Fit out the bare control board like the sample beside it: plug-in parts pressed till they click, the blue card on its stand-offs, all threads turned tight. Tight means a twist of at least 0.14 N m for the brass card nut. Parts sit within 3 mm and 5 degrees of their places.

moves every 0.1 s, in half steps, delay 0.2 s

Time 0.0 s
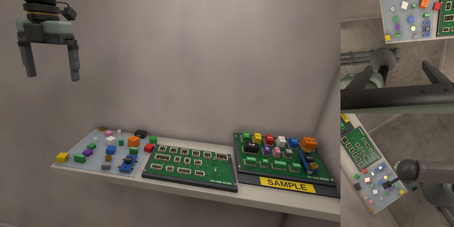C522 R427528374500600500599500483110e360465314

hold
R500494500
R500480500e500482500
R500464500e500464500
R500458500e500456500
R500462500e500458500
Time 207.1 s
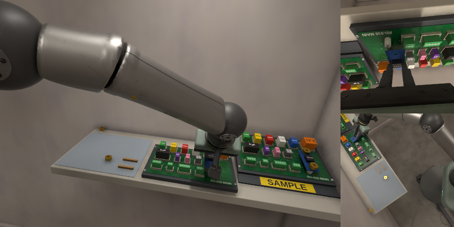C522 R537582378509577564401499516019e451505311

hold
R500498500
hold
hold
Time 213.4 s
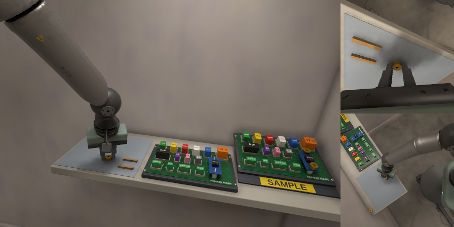C522 R453596389488594532406500466020e421474324

R534440492500506500500
R568460484500516500500
R598484478497524500500
R609498475497526500500
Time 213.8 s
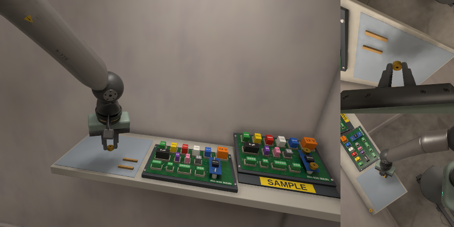C522 R457584389489594532405500468020e415470321

R609500475499524499500
R611500474499526499500
R612500475500526500500
R612500475501526499500
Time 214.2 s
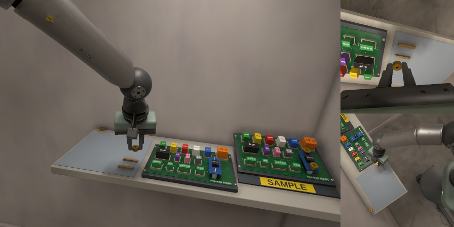C522 R480582383495595532401499486020e422475322

R612500475501526499500
R611500476501526499500
R609502475501526499500
R611502474501526499500
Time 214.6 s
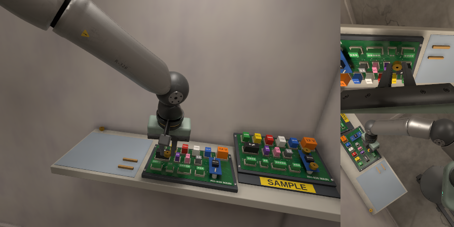C522 R505582377501594533400499506020e433484323

R606502475501524499500
R587504480501520499500
R562506487501516499500
R533502493
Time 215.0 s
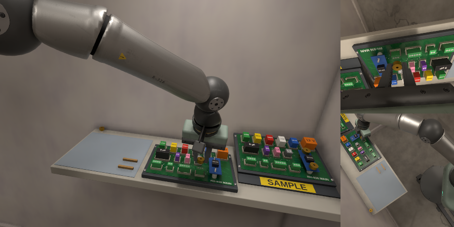C522 R529583372507594533403499526020e444498324

R510500499
hold
hold
R500506500
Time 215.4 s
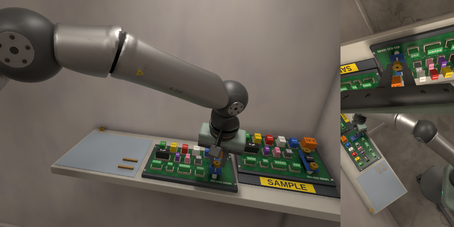C522 R538583370510594533405499532020e448505325

R500510500
R500514500
R500512500
R500514500
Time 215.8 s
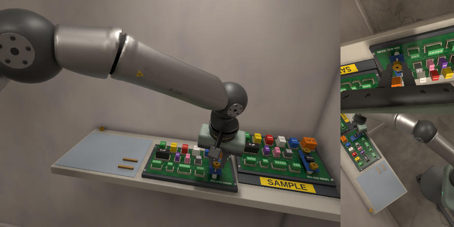C522 R538585370510594533405499532020e449506325

R500510500e502502493
hold
hold
R501504501499500499510
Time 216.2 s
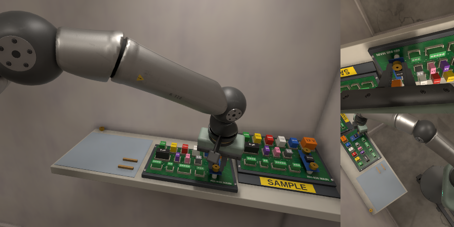C522 R538587370510594533405499532020e449507324

R501504501500500500508
R500498500500500500500
R499476499
R493456504501500499500
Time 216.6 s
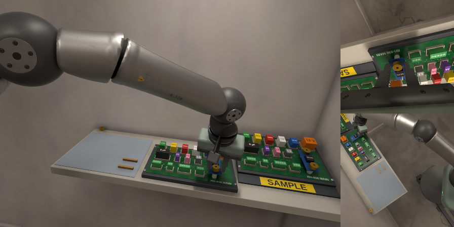C522 R538587370511594532405500532029e449507324

R476446518504498499500
R451452533508498500500
R427470551513498499500
R410490562516496496500
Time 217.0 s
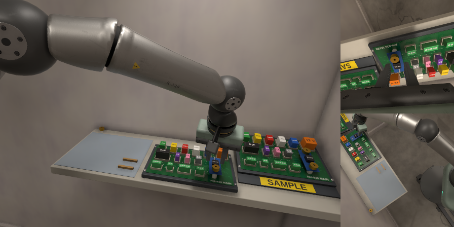C522 R536579371511593534405500532028e446501324

R403498566516494496500
R403498566517496497500
R404498565517496497500
R404500565517494497500e469466483
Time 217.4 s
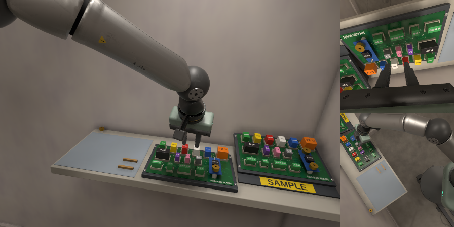C522 R520575382512590543404499530028e435486323

R403500566517496497500e473472481
R404498565518496496500
R404498568517496495500
R407498565516496496500
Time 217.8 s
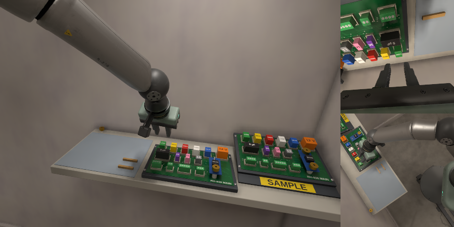C522 R495575399513582556403497526028e427478320

R404500565517496497500
R404500565517496497500
R406500566516496496500
R404500568517496495500
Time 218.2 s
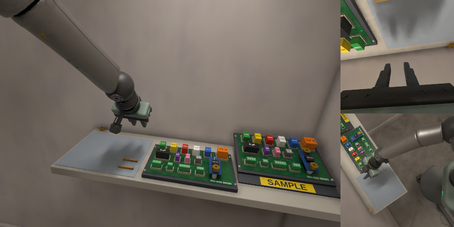C522 R474575414514573566403498523028e425476317

R404498565518496496500e570564474
R407496565518496496500e567570494
R404498568518496496500e561574517
R408506564517496495500
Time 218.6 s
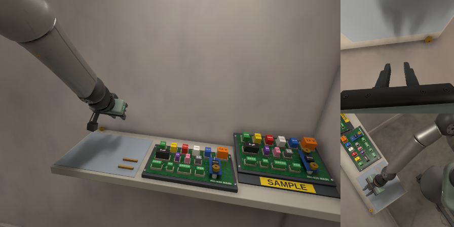C522 R452575429514564575402498520028e436485311

R431526547513498496500
R460546528507498499500
R483548511
R494540503
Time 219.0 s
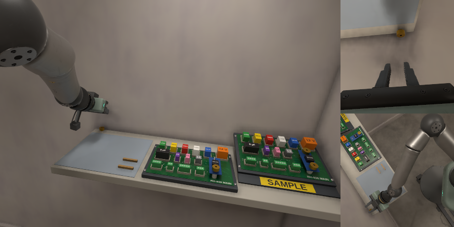C522 R433577442515554583402500517028e447501318

R500522500
hold
hold
R500514500
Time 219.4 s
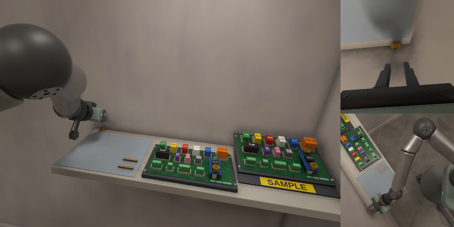C522 R431585443514553583401500517028e452510321

R500528500501500499500
R500534500
R499534499
R500530500
